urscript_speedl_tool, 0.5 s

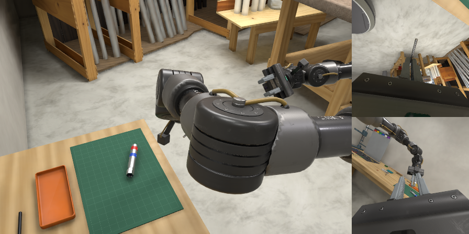R 265 473 750, -64 -26 -72, -41 -68 61, 30. L 60 533 655, 33 76 56, -60 -29 74, 5. Camera 668, 0 61 79, 100 0 0

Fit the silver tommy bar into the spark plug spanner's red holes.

speedl(in_tool([0.000, 0.000, 0.000, 0.00, 0.00, 0.00]), a=5) # right
rq_move(185) # right
speedl(in_tool([-0.217, -0.019, 0.078, 0.03, -0.51, 0.63]), a=5) # left
rq_move(255) # left
